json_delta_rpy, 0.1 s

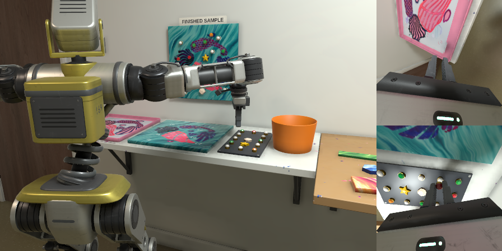R 431 -495 65, 0 0 -100, 100 1 0, 16. L 444 282 131, 54 -20 -82, -77 28 -57, 14. Base. Camera -869 -394 416, 96 8 -27, 8 -100 -2

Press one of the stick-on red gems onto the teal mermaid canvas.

{"right": {"position": {"x": 6.3, "y": 23.3, "z": 0.6}, "grip": 0.00}}
